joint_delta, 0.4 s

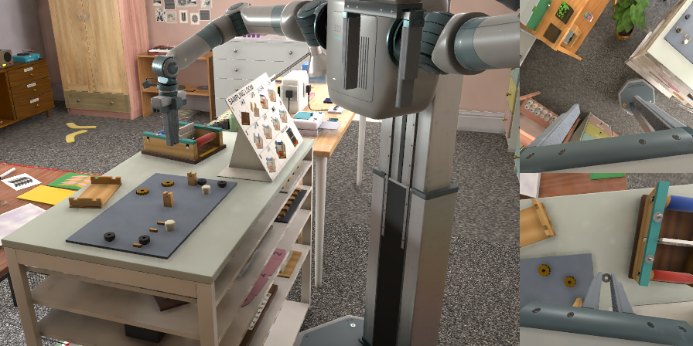R joints 61 87 -83 104 -97 69 77, 431 -600 114, 0 0 -100, -85 -52 0, 20. L joints 122 76 -85 123 -61 115 -125, 384 419 496, 0 0 -100, 0 -100 0, 128. Torso joints 856. Base. Camera 923 1087 698, -41 -83 -38, -89 45 -2

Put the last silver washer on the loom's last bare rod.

R477587502401584468296480 L500499500499499500500500 B500500500
